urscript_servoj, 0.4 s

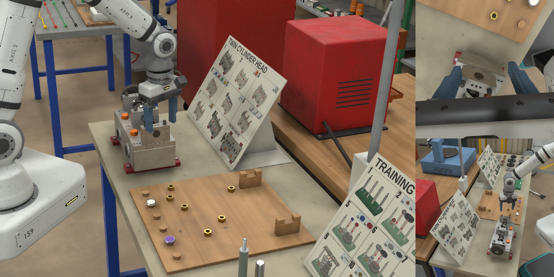R joints -58 13 119 0 47 75, 282 364 166, 0 1 -100, -29 -96 -1, 71. Torso joints 491. Base. Camera 1042 -884 871, -40 80 -46, 89 46 2
servoj([-1.0206, 0.2308, 2.0856, 0.0055, 0.8195, 1.3159])
rq_move(90)
set_torso([0.491])
set_base([0.000, 0.000, 0.0000])

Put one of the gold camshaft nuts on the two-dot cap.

servoj([-0.8777, 0.3300, 2.1630, 0.0034, 0.6419, 0.3717])
rq_move(185)
